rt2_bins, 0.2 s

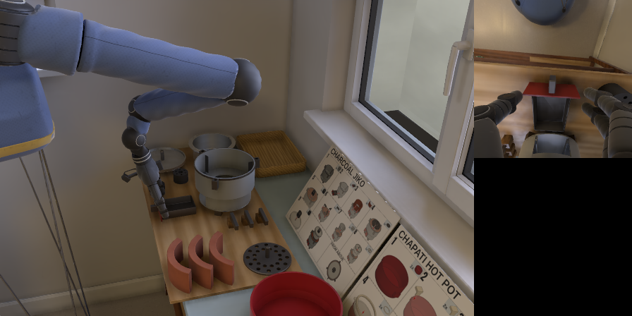R 498 -17 817, 25 -7 -97, 27 96 0, 112, tips 0 -68 177, 15 67 178, -15 66 178. Camera -96 -1410 1847, 47 73 -50, 84 -54 1

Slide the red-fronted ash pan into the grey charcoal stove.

0 131 128 119 128 128 128 67 128 128 128 128 128 128 128 128 128
